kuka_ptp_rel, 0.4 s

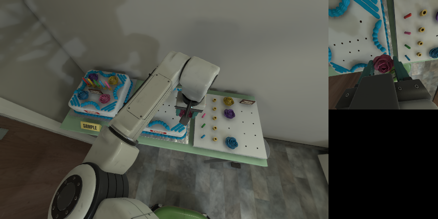R joints -78 65 89 105 -66 -97 -25, 720 152 126, 0 0 -100, 0 -100 0, 55. Torso joints 506. Base. Head 10 64. Camera 503 206 579, 43 8 -90, 17 -99 0

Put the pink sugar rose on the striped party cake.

PTP_REL {A1 -3.58, A2 -0.34, A3 1.07, A4 -4.00, A5 0.89, A6 2.52, A7 6.85}
GRIP(53.0)
SET_torso({t1 0.9})
